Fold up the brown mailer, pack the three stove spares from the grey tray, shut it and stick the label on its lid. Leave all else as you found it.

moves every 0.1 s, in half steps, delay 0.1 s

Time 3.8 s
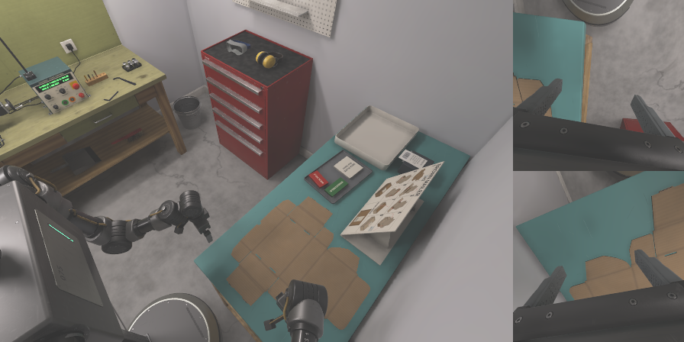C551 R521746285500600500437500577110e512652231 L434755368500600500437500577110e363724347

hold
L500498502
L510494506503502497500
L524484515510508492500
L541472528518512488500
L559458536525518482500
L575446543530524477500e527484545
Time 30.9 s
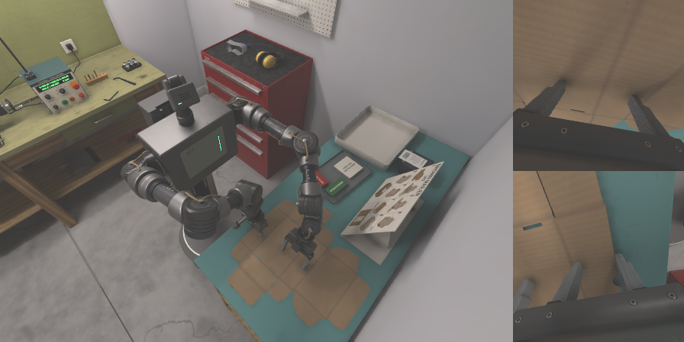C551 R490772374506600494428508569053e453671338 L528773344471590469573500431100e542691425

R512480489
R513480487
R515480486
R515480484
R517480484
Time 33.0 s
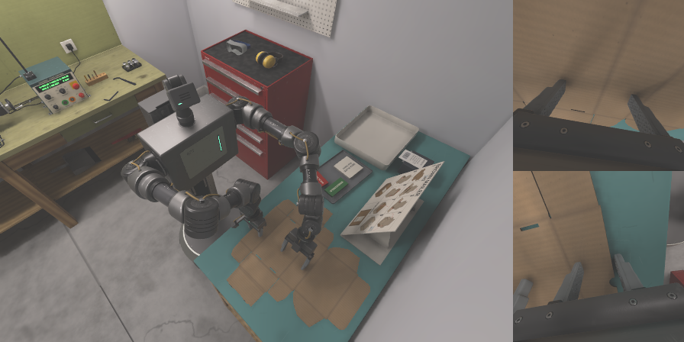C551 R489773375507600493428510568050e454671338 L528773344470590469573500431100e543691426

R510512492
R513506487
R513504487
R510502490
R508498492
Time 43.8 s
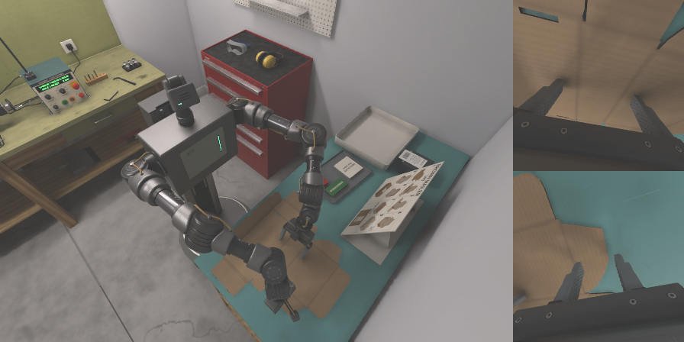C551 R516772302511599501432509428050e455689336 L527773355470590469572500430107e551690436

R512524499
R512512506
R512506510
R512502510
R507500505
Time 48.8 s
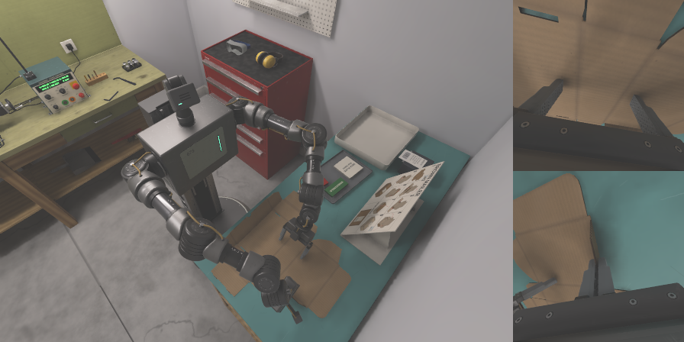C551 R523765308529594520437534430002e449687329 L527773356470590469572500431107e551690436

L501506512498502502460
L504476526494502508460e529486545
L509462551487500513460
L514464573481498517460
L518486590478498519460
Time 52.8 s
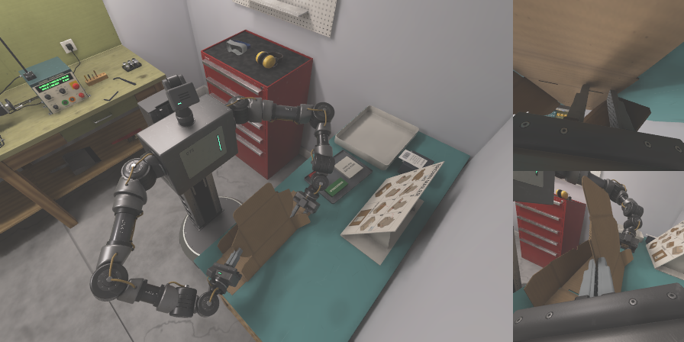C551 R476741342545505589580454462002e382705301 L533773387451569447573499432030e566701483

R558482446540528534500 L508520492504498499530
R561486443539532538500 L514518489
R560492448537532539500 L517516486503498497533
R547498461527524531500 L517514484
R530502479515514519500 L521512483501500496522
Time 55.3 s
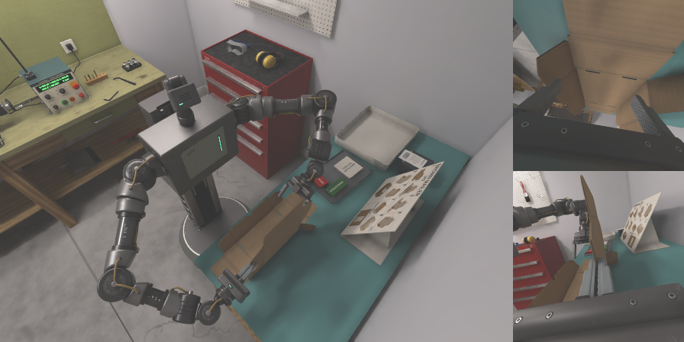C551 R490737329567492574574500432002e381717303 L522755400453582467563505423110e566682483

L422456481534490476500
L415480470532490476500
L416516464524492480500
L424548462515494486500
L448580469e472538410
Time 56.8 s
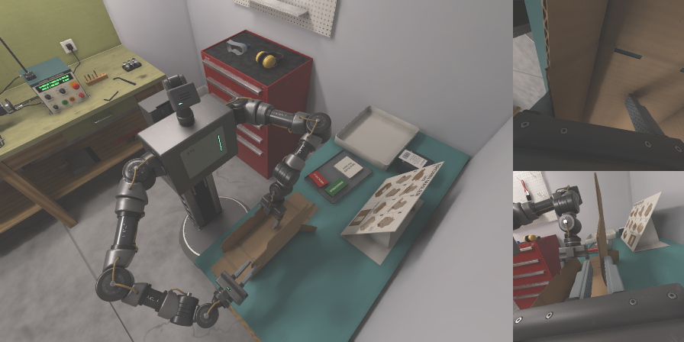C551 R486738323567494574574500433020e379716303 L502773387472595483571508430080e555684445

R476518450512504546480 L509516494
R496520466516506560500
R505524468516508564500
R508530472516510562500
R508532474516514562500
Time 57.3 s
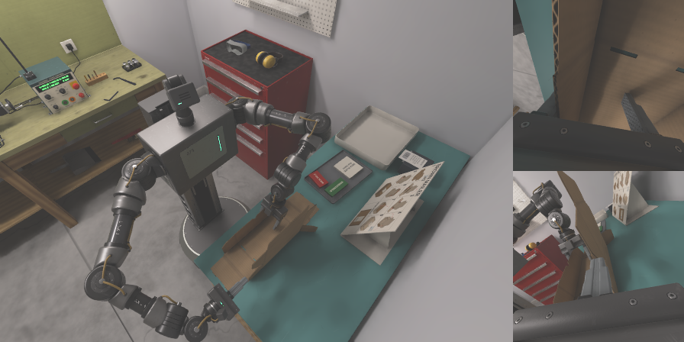C551 R483742314569513571564536432000e377709302 L502773387472594483571508430078e555684445

R508536480516518562500
R509536486516520560500
R506540492515522558500
R507540496515526558500
R508540500515530556500
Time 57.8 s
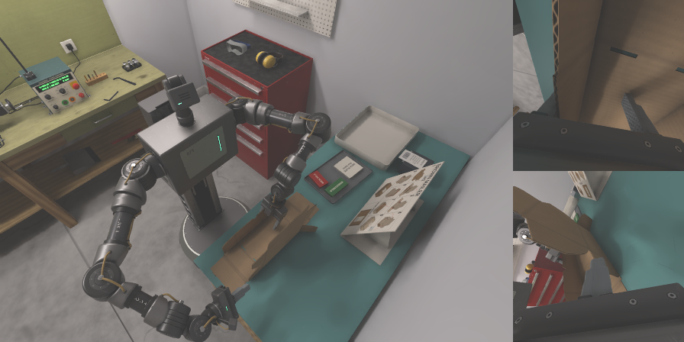C551 R484751311566541563520571432000e381700301 L502773387472594483571508430078e555684445

R509538502515532556500
R512536508514534554500
R515536511511534551500
R521540522510530543500
R527542529507526533500
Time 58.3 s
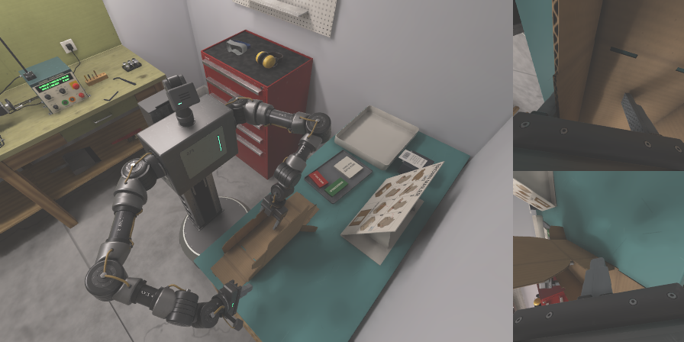C551 R486759313560561552473576441000e385697301 L502773387472595483571508430078e555684445

R521532522505516521500
hold
L504516499
hold
hold
R517510511500502500500 L507516496505500503494
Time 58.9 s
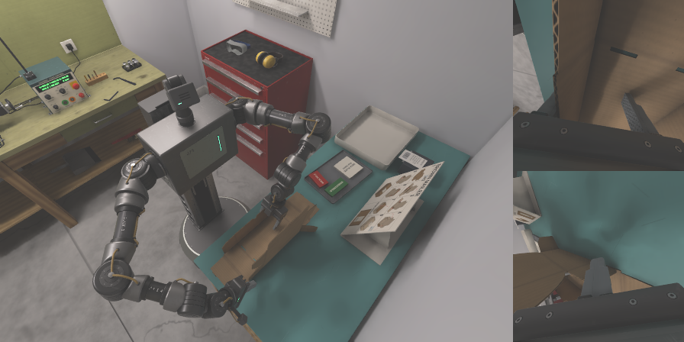C551 R489764317557567548459574447000e390698301 L502773387472595483571508430078e555684445

R526516523500504500500 L509516494
R510512528496504499500
R483500524489502498500 L502516502505500503500
R461496529480502500500
R458498540470504505500
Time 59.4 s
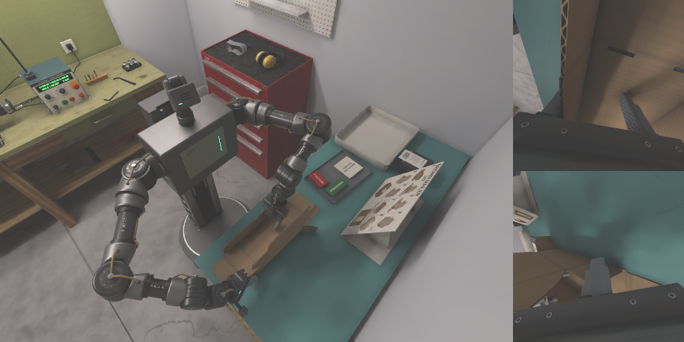C551 R488765323559569542458570443000e387698301 L503773386473595483571508430072e555684444

R465502555465506508500
R478504566461508509500e512468499
R498504574459510507500e556466504
R519502574459510507500
R535502564459512507500
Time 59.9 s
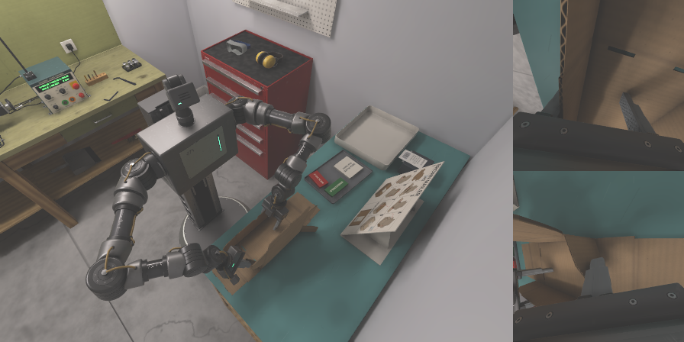C551 R484765339556582512449546427000e393691301 L503773386473595483571508430072e555684444

R548502551459514507500
R559502534460516505500
R568500522464514502500
R569500505471512498500
R564500492479508497500e586484552
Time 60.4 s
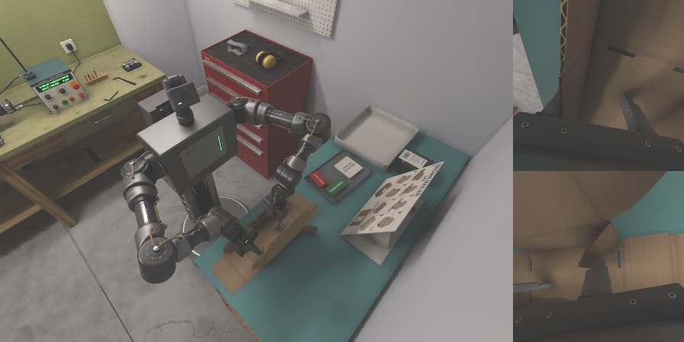C551 R496765348554582482441522423000e424683311 L503773386473595483571508430072e555684444

R552500484487506497500
R535500484493502497500
R520502487
R505502493
R479504505507498503500
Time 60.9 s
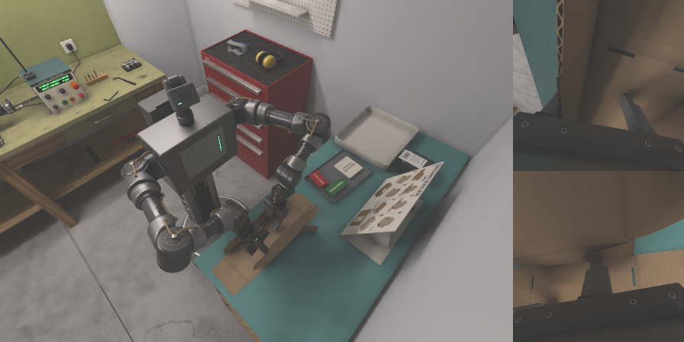C551 R504765345555579474439517423000e435682318 L504773385473595483571507430073e555684444

R452504515516496507500
R430504508526494508500
R424502490533492511500
R429502469540492512500
R437498459540492514500
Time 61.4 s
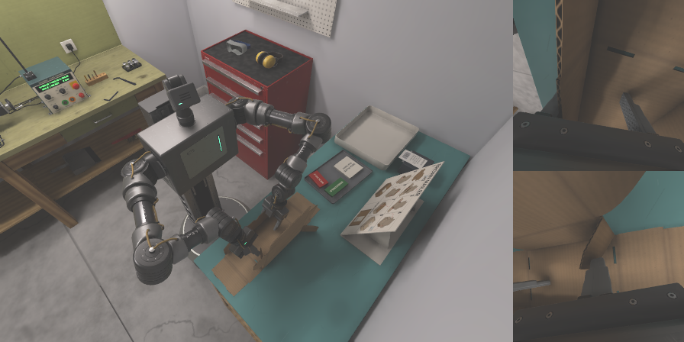C551 R490765346551586491441527424000e421683310 L504773385473595482571507430072e555684444

R434482472540494516500
R424464492539496520500e403476481
R416454511536498523500e422466491
R414456519534500525500e431468495
R414462526535500527500
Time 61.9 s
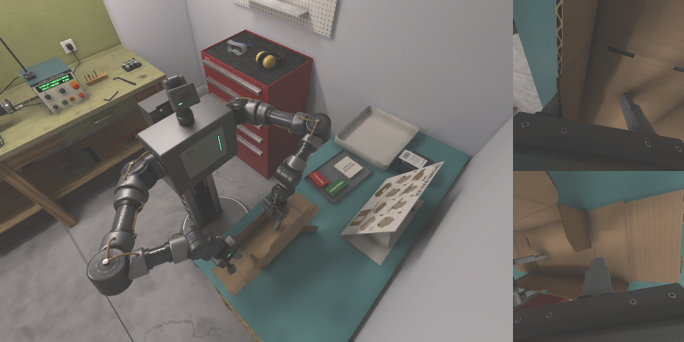C551 R470757343535591523437541434000e391680302 L504773385473595482571507430072e555684444

R415470531535498527500
R422488546530498524500
R434512560525498521500
R465554561516500515500
R496580548506500507500
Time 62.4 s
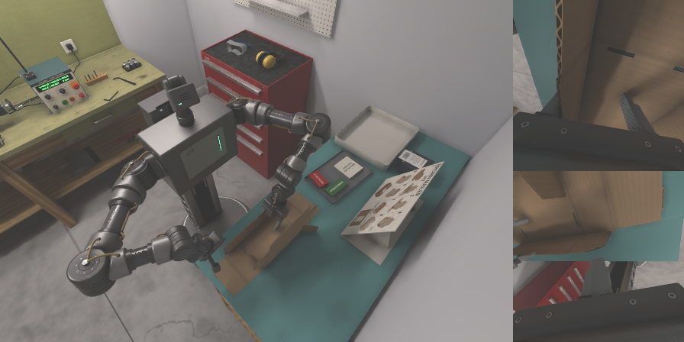C551 R453755354520588542430543443000e383680302 L504773385473595482571507430072e555684445

R520566516494498501500e547530500
R531528481487498499500e538500504
R540502458481498496500e531480503
R545500455480500494500e530482504
R557502463480500492500
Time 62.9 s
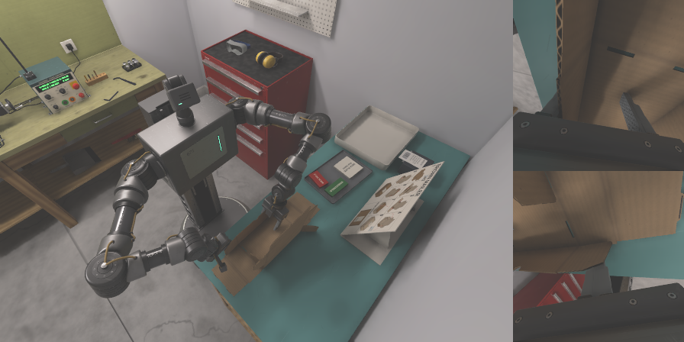C551 R459765353520591536431539439000e391685302 L504773385473595482571507430072e555684444

R568502472484500491500
R576500493486500493500
R578500511487500497500
R568500530490500500500
R556500539491500504500
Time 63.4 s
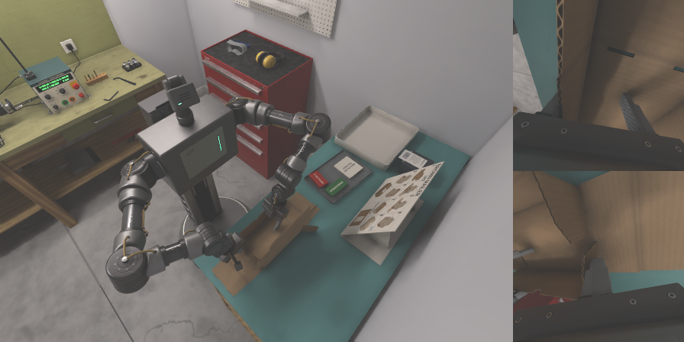C551 R477765352524594523433533434000e410682306 L504773385473595482571507430072e555684444

R540500550493502506500
R528500559493502506500e576482536
R512502563495500505500
R499502558495500505500
R488502548
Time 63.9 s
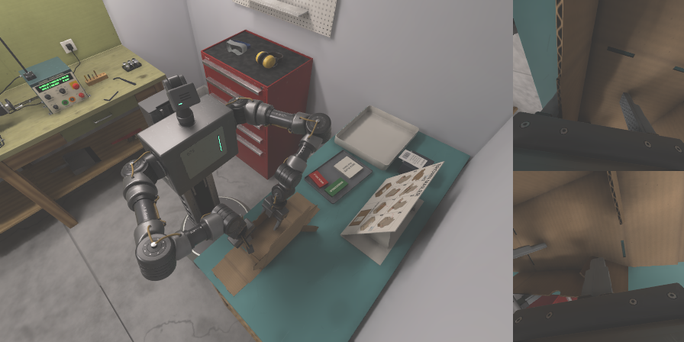C551 R482765365519597518431526433000e426679313 L504773385473595482571507430072e555684444

R487502534
R490502521
R494504508
R507504476502498502500
R514504446
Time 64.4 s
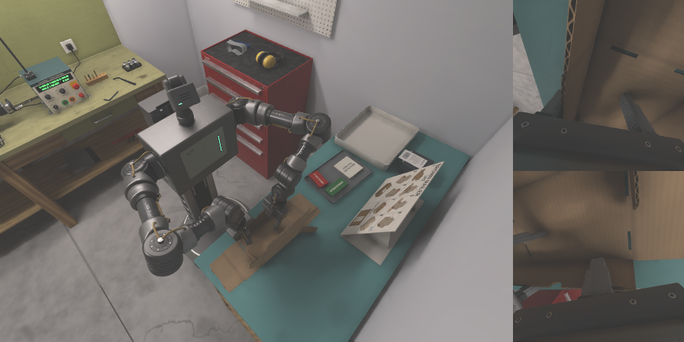C551 R481765369519597517431525432000e428679314 L503773386473595482571508430072e555684445

R507502423500500498500
R490502420495500495500
R470502429493500495500
R455502438489500496540e442488478
R448504432488500501540
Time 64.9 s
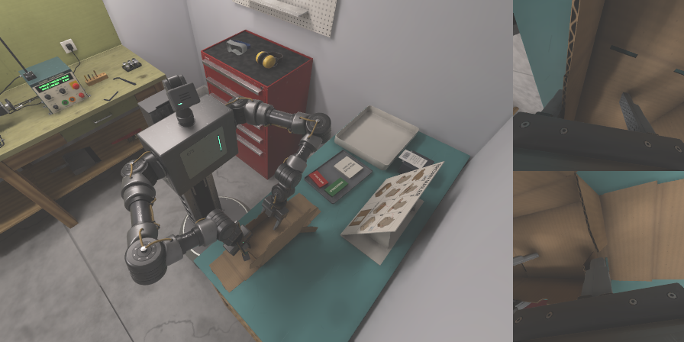C551 R477765351522597513432525431000e415679308 L503773386473595483571508430071e555684445

R447504418487500505540
R449506409488502509540
R448508407488502509531
R444516414488502509500
R442524423488502509500e453500490
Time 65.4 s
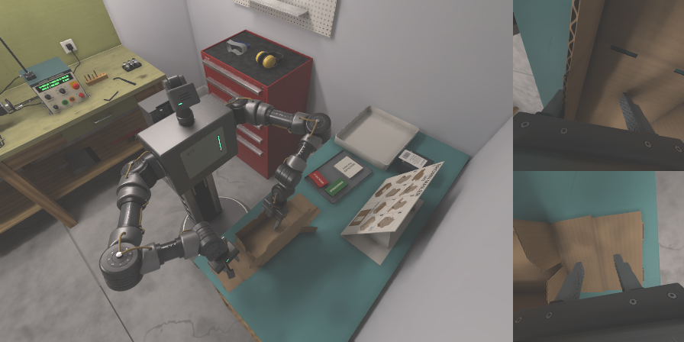C551 R463767331517599502430513430050e400678304 L503773386473595483571508430071e555684445

R462520451492500508500e476502495
R485510479e494498499
hold
hold
hold
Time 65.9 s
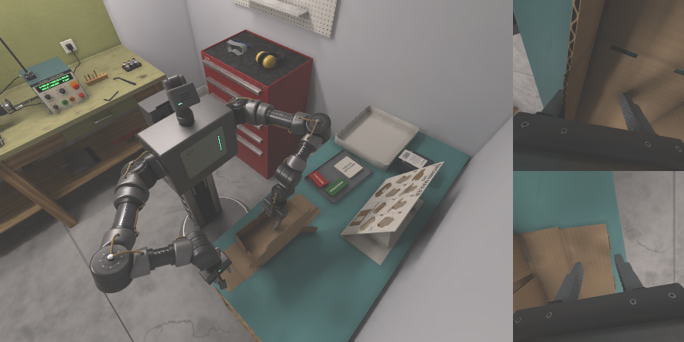C551 R458769325513599498430508429050e397678303 L503773386473595483571508430071e555684444

R495516507500506500500
R489530517500510500500
R491534516500510500500
R500524508
R510514506
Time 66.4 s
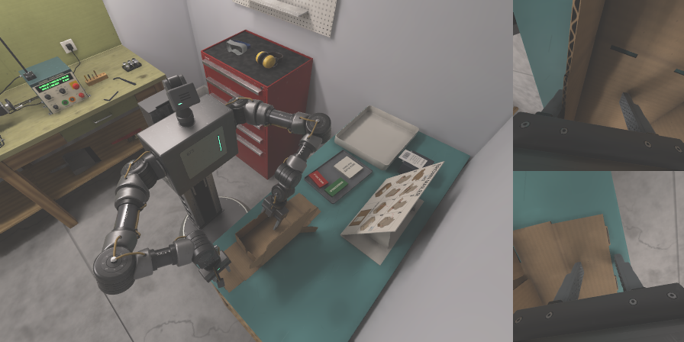C551 R456774327514599497426508433050e398680303 L503773386473595483571508430071e555684444

R514506509
R514504509
R512500506
R509496502
R507490503
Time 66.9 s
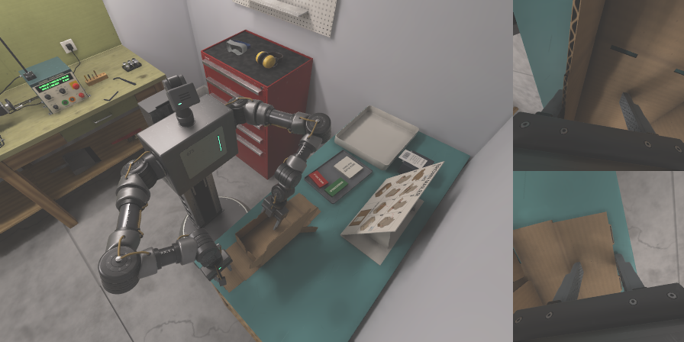C551 R457774328513599497426507434052e401681304 L503773386473595483571508430071e555684444

R509486504
R509484504
R510482506
R512480506
R512480508
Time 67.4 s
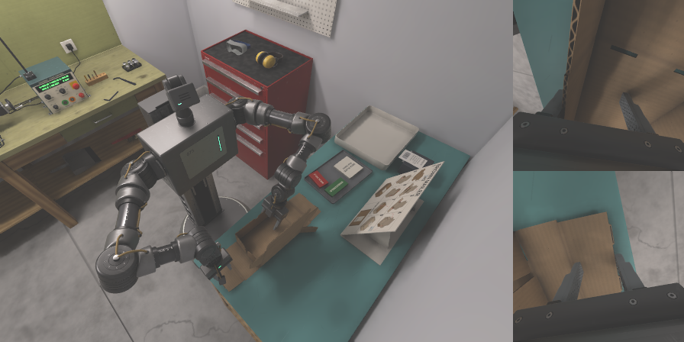C551 R457771329513599496426507434052e400679304 L503773386473595483571508430071e555684444

R514482507
R514482509
R517482511
R517482513
R519482512
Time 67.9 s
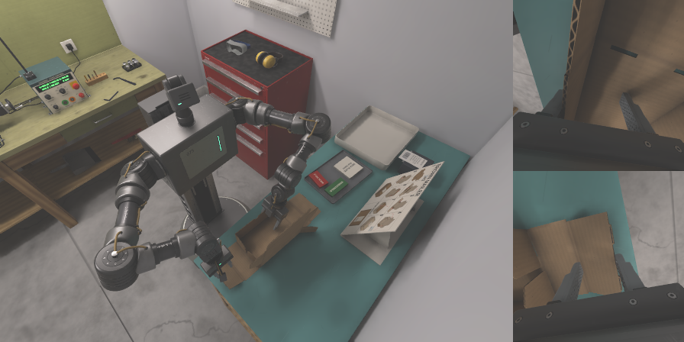C551 R459766330512599496426507434052e401676305 L503773386473595483571508430071e555684444

R520482514
R522484516
R524486517
R522486516505498495500
R502486498511498487500
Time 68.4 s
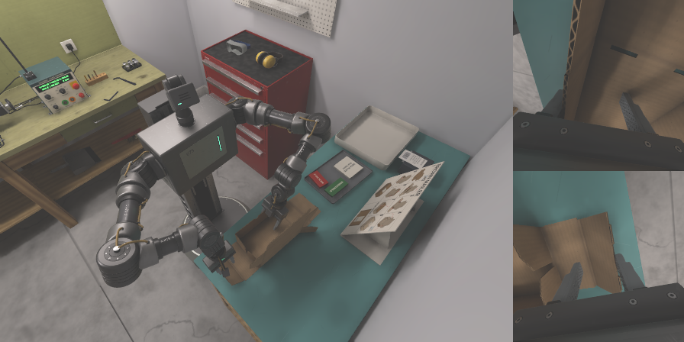C551 R462760333513599496426507433052e404671306 L503773386473595483571508430072e555684444

R478492476520498479500e388518476
R463514463523498474500
R463540465524496472500
R481554480525496474500
R498552492521496477500
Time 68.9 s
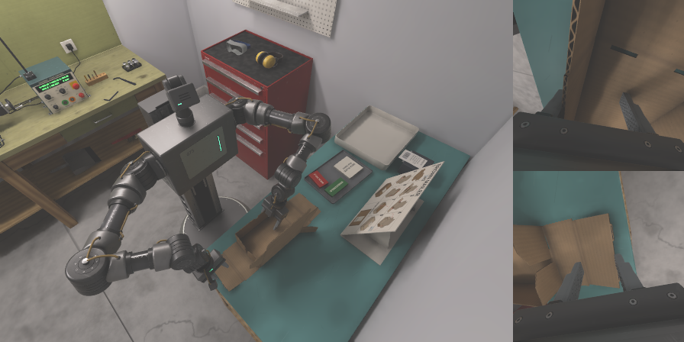C551 R456764327530595512431530434050e382679302 L503773386473595483571508430072e555684445

R506534499513498485500
hold
R502504500502500498500
R502502500
hold
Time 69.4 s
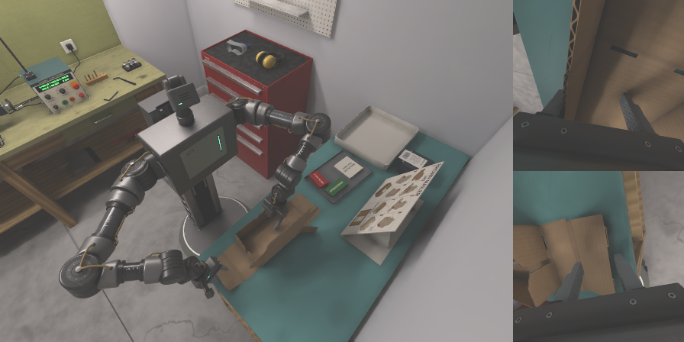C551 R456769327538590520435542436050e372688301 L503773386473595483571508430071e555684444

R507504503
R514510509
R518510514
R515500511
R512488506
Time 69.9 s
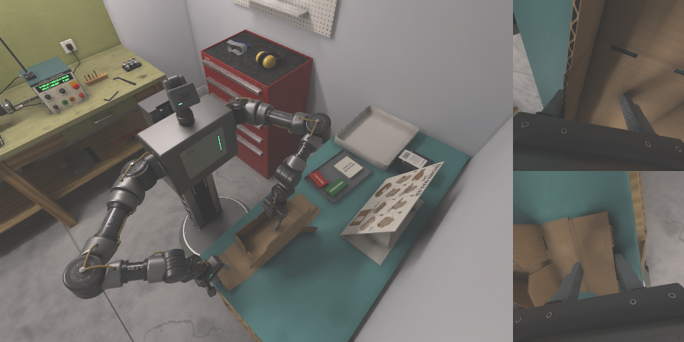C551 R458771329538590520435541436051e374689301 L503773386473595483571508430071e555684444

R512478506
R512474506498500502491
R512478506495500505500
R514484509494500508489
R515488511494502508500
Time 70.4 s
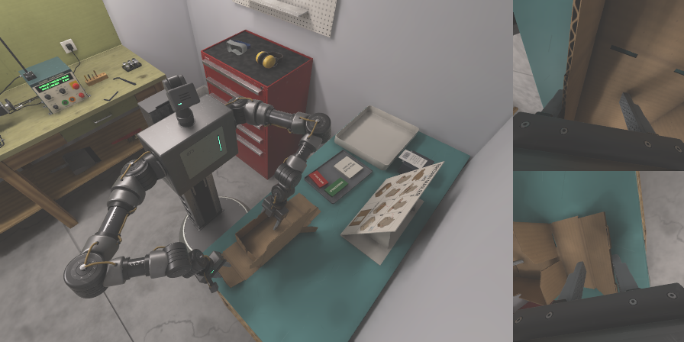C551 R459765330536592518434539436036e377686301 L503773386473595483571508430071e555684444

R517492513494502508492
R519494512494502508500
R522496514494500510493
R522498516494500510500
R515502511494500508491
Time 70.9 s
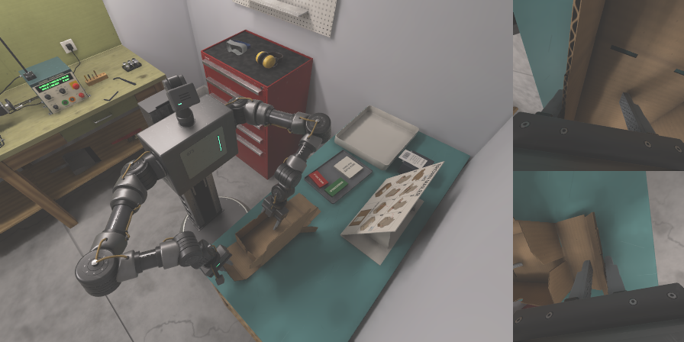C551 R463763334530595512431530435021e387681302 L503773386473595483571508430071e555684444

R502506500e515490503
R494506493
R496504493
hold
hold
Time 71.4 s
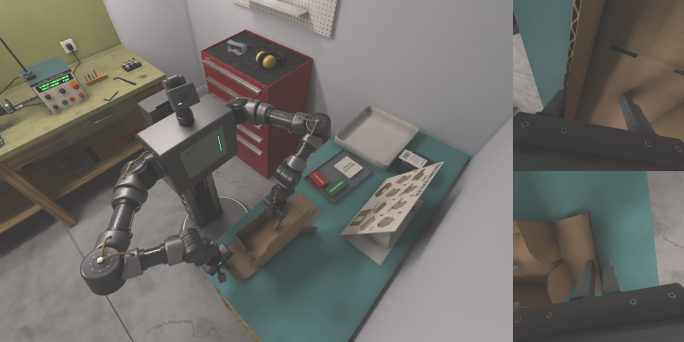C551 R463764334528596510430527434012e391679302 L503773386473595483571508430071e555684444

R502502498500500500488
hold
hold
R502502500500500502500
R497502495 L503516503
hold
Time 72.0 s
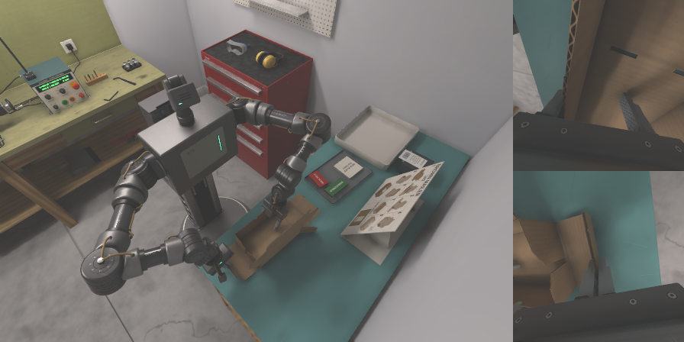C551 R464764334529595511430528435003e391679302 L503773385472595483571508430072e555684444

R497492495497498505500
R499476496494500508500
R502458502492500510500
R508446506489500513500
R515438513487500515500
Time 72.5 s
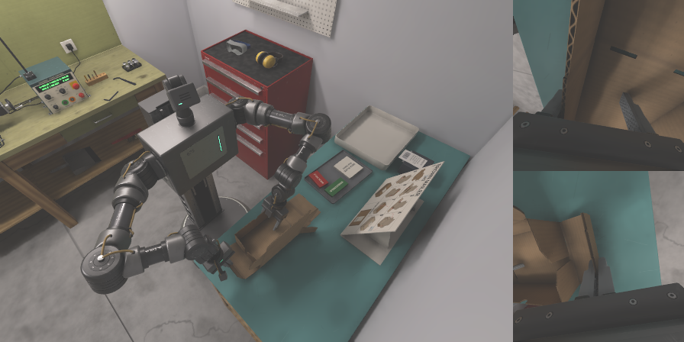C551 R465759335526596509428525435003e395674304 L503773385472594482571508430072e555684444

R525438521485500516500
R535446529485500516500
R540454534485500516500e594436553
R543464535485500516500e593436559
R542474534487500515500e586438565
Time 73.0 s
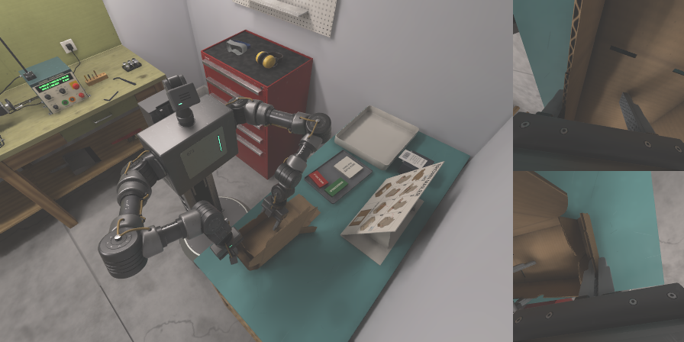C551 R471748341516599500426512434002e411663311 L503772385472594482570507429071e555684444

R535480527490500508520e558452550
R522484516496498499500e520472524
R508482500499498488538
R496482482501498479500
R484482465504496474525
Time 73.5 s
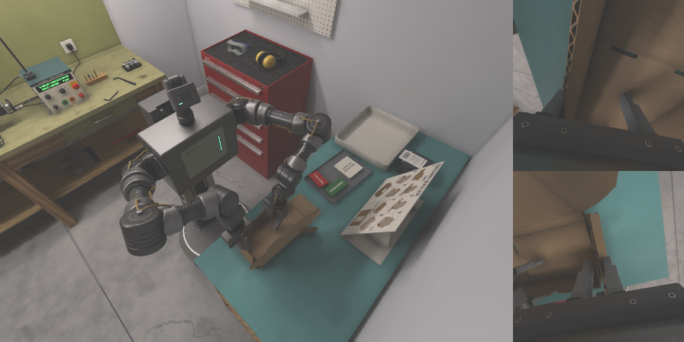C551 R478743347512599494425505434025e421654320 L503773385472594482571507430072e555684444

R475480452506494470500
R464482442507492468500
R457486436508492463500
R457496438509492465500
R463502445506492470500
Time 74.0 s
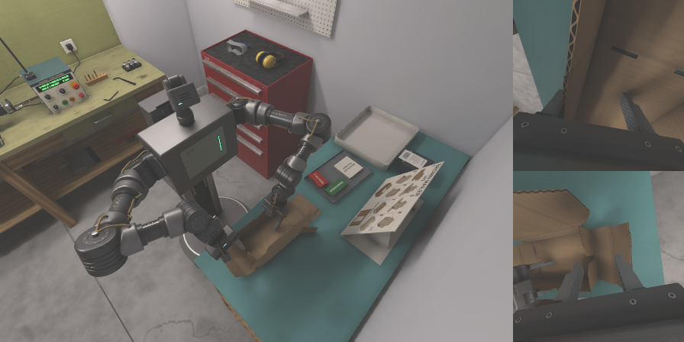C551 R470738334540592500434529431050e385664306 L503773385473595482571508430072e555684445

R475506463504494481500
hold
hold
R504500499
hold
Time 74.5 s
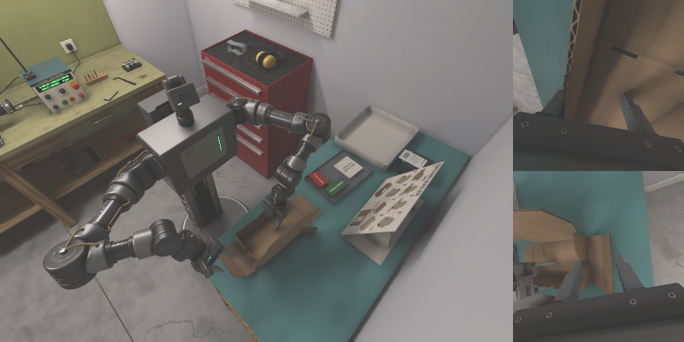C551 R465739328550586504441538429050e373670304 L503773385473595483571508430072e555684444

R496506491502500498500
R469530462503498487500e424544501
R444558433503494475500e364582508
R457586436503492469500
R492596465501490469500
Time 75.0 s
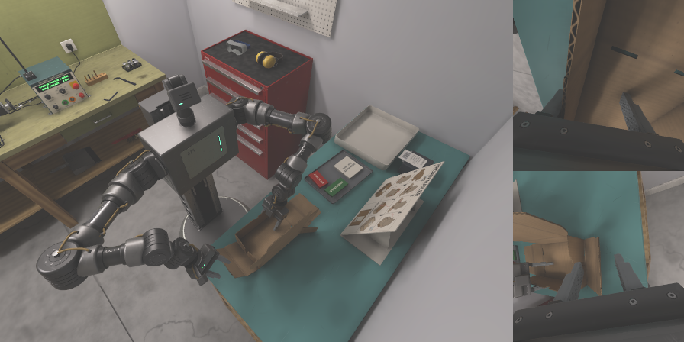C551 R458746320559580506447545428050e355682305 L503773385473595482571507430072e555684444

R542572513500494480500
R571538550
R580498566
R573474561e595476485
R570468558e592466490
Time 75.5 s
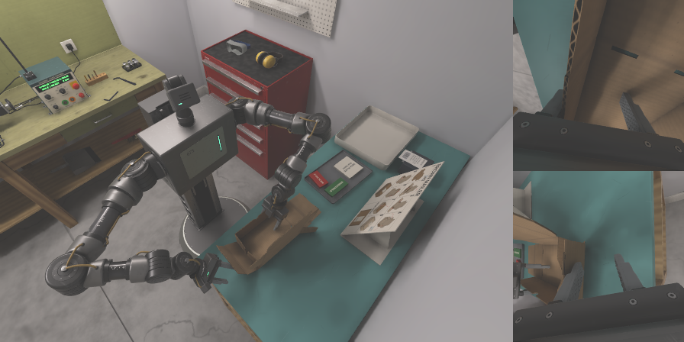C551 R468757325568573509455551427050e363689303 L503773385473595483571508430072e555684444

R570478558
R570496558
R565510553
R555524545
R543530535498500502500
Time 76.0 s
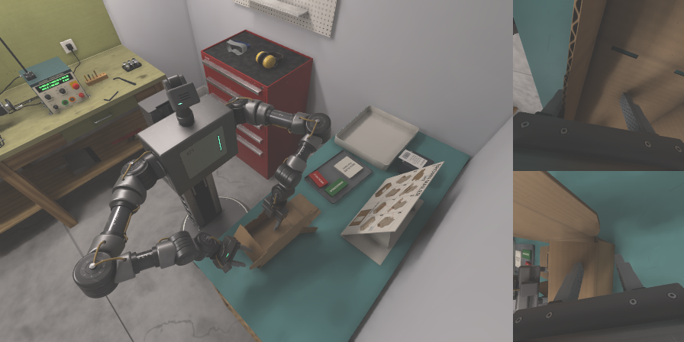C551 R485753340568573508455551427049e390685301 L503773385473595482571507430072e555684444

R530526524492506512500
R517524513482512522500e604454526
R509526504478516528500e615436538
R506532499476518528497e624442550
R503536495474520528500e626454560
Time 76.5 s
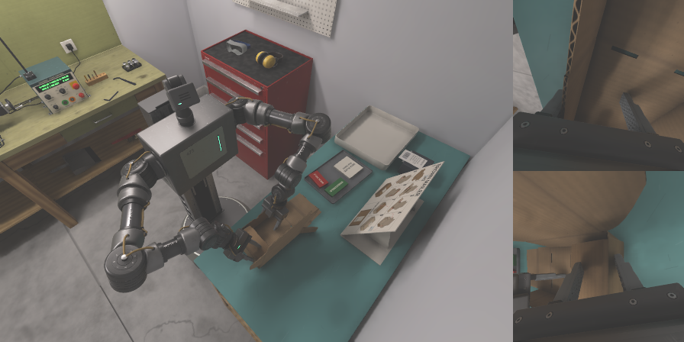C551 R490759345558581495443536426050e414677308 L503773385473595482571507430072e555684444

R501538494474520528500e624468566
R498540492474520530500e619476574
R496540491476520530497e612484579
R496534493478518528500e597494575
R494528493481516523493
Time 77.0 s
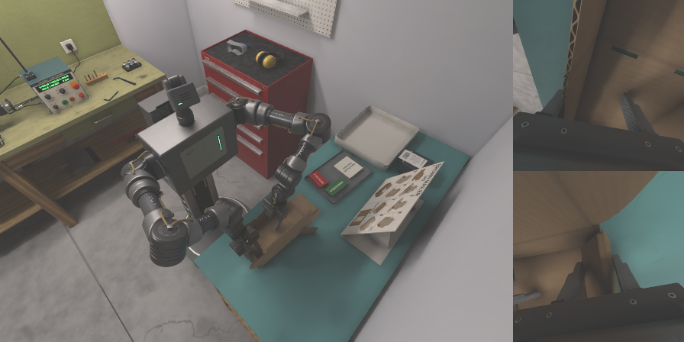C551 R490767344538588472428509431045e436671321 L503773385473595482571507430072e555684444

R494518491486512518500
R493508489490508510490
R489504488495504505489
R489502486497500503490
R489502486498500502490
